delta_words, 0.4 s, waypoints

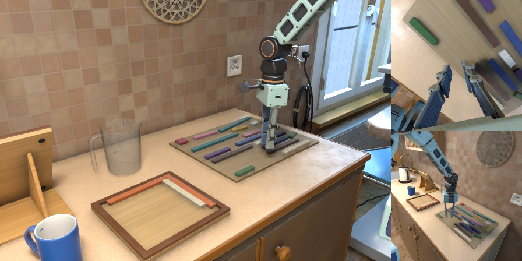R 217 430 940, -1 100 0, -18 0 98, 25. Base. Camera 513, -1 39 92, 100 1 0

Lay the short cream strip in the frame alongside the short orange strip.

R right 102 down 18 away 75 ccw 24 tipright 1
